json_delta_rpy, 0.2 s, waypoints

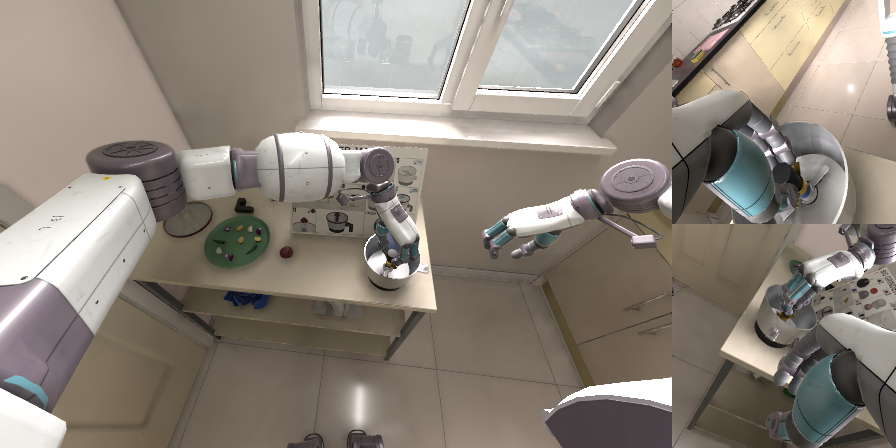R 444 -458 986, 1 0 -100, 27 96 0, 33, tips 22 31 153, 34 84 154, 9 85 154. L 492 -186 933, -2 -2 -100, 76 65 -3, 21, tips 20 -38 152, 34 -78 154, 9 -79 154. Base. Camera 132 -5 1521, 63 -5 -78, -7 -100 0

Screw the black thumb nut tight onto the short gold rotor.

{"right": {"position": {"x": -0.4, "y": -0.6, "z": -1.1}, "rotation": {"roll": 0.1, "pitch": 0.5, "yaw": 0.0}, "thumb": {"thumb_x": 0.1, "thumb_y": -0.2, "thumb_z": 0.0}, "index": {"index_x": 0.0, "index_y": 0.1, "index_z": 0.0}, "middle": {"middle_x": 0.0, "middle_y": 0.3, "middle_z": 0.0}}, "left": {"position": {"x": -1.1, "y": -1.1, "z": -3.2}, "rotation": {"roll": 0.2, "pitch": -0.1, "yaw": -50.2}, "grip": 0.04, "thumb": {"thumb_x": 2.1, "thumb_y": -14.4, "thumb_z": -3.8}, "index": {"index_x": -1.0, "index_y": 6.6, "index_z": -1.8}, "middle": {"middle_x": -0.5, "middle_y": 8.4, "middle_z": -3.2}}, "base": {"forward": 0.1, "left": 0.3, "turn_left": 0.0}}
